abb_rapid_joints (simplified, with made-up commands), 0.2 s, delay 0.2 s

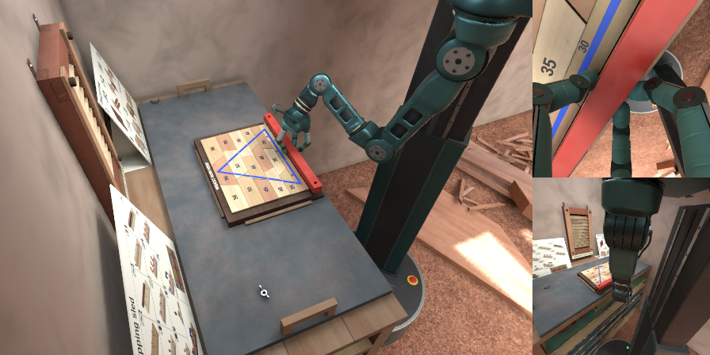R joints 96 12 113 35 -99 134, 100 -385 80, 1 -2 -100, -80 60 -2, 25, tips 0 -34 154, 13 7 149, -12 7 148. Torso joints 748. Base. Camera 937 -16 872, -60 -34 -72, -50 87 1
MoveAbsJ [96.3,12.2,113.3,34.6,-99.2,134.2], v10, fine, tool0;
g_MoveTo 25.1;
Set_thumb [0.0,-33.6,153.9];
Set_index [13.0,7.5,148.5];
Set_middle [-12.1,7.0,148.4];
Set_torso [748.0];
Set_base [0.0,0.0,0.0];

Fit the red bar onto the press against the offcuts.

MoveAbsJ [94.9,12.3,112.1,33.8,-96.8,135.1], v30, fine, tool0;
g_MoveTo 28.4;
Set_thumb [0.0,-35.9,154.1];
Set_index [14.1,8.0,148.5];
Set_middle [-13.1,7.5,148.4];
Set_base [0.1,0.0,0.0];
